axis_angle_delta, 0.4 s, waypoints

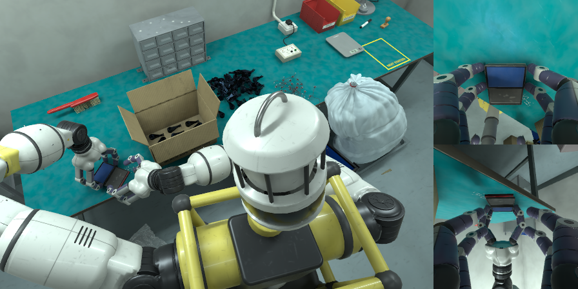R 499 467 115, 47 66 -59, -82 58 0, 107, tips 29 -66 234, 29 66 235, -29 66 234, -29 -65 234. L 608 591 31, 0 0 -100, 82 -57 0, 109, tips 29 67 234, 29 -68 234, -29 -67 234, -29 67 235. Camera -128 180 1252, 52 -12 -84, -23 -97 -1

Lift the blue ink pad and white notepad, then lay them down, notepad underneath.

right position: 0.0 0.0 0.0; thumb: 0.0 0.0 0.0; index: 0.0 0.0 0.0; middle: 0.0 0.0 0.0; ring: 0.0 0.0 0.0
left position: 0.0 0.0 -0.1; rotation: -0.73 -0.68 0.06 0.1; gripper: 12.7; thumb: 0.0 0.9 0.0; index: 0.0 -0.9 0.0; middle: 0.0 -0.9 0.0; ring: 0.0 0.8 0.0
